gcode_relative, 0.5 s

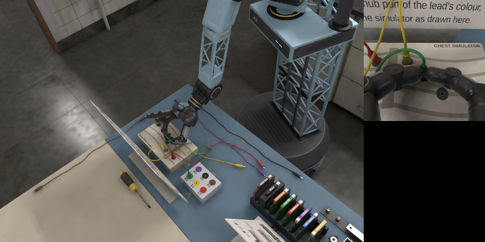R 735 247 67, 81 19 -56, 25 -97 3, 4, tips 0 -16 159, 30 127 155, 0 11 161, -30 124 157. Base. Camera 817 1086 1157, -12 -63 -77, -93 34 -13

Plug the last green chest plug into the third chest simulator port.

G91 G1 X0.0 Y0.0 Z0.0 A0.0 B0.0 C0.0 S5.4
M100 (thumb) 0.0 -8.1 3.1
M100 (index) 0.0 -1.9 1.9
M100 (middle) 0.0 16.0 5.9
